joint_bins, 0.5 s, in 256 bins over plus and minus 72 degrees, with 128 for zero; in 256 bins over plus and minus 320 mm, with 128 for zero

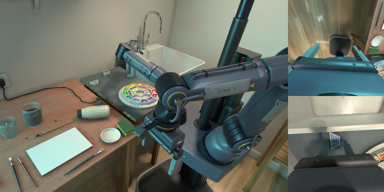R joints 75 59 -77 62 70 80 34, -83 -742 42, 0 0 -100, -20 98 0, 47. L joints -26 18 -3 92 -18 78 27, 427 126 279, 0 0 -100, 0 -100 0, 110. Torso joints 457. Base. Camera 715 363 720, -55 -63 -55, -79 60 10

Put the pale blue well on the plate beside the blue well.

129 128 128 127 128 128 128 109 128 128 128 128 128 128 128 255 128 128 128 128
